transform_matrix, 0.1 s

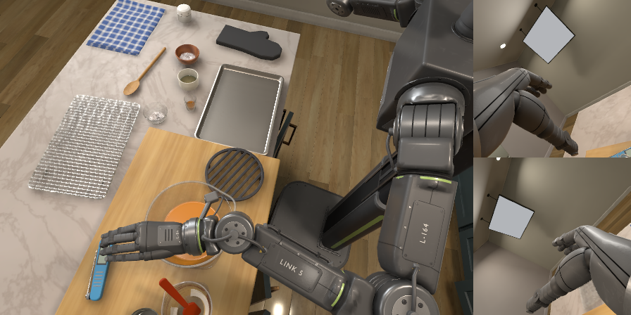R 555 -99 586, 12 98 17, 99 -10 -13, 81, tips 13 -10 103, 18 89 104, 3 90 105, -11 90 102, -24 88 86. L 503 574 316, 61 33 -72, -63 -34 -69, 81, tips 13 10 103, 18 -89 104, 3 -90 105, -11 -90 102, -24 -88 86. Camera 303 630 881, 14 -47 -87, -92 -38 6
right matrix: 0.107 0.987 0.119 0.555 -0.182 -0.098 0.978 -0.099 0.977 -0.127 0.169 0.586; gripper: 0.081; thumb: 0.013 -0.010 0.103; index: 0.018 0.089 0.104; middle: 0.003 0.090 0.105; ring: -0.011 0.090 0.102; little: -0.024 0.088 0.086
left matrix: 0.473 -0.634 0.611 0.503 -0.881 -0.341 0.328 0.574 0.000 -0.694 -0.720 0.316; gripper: 0.081; thumb: 0.013 0.010 0.103; index: 0.018 -0.089 0.104; middle: 0.003 -0.090 0.105; ring: -0.011 -0.090 0.102; little: -0.024 -0.088 0.086

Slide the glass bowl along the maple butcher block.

right matrix: 0.106 0.987 0.118 0.555 -0.183 -0.098 0.978 -0.099 0.977 -0.126 0.170 0.586
left matrix: 0.473 -0.635 0.611 0.524 -0.881 -0.341 0.328 0.598 0.001 -0.693 -0.721 0.272
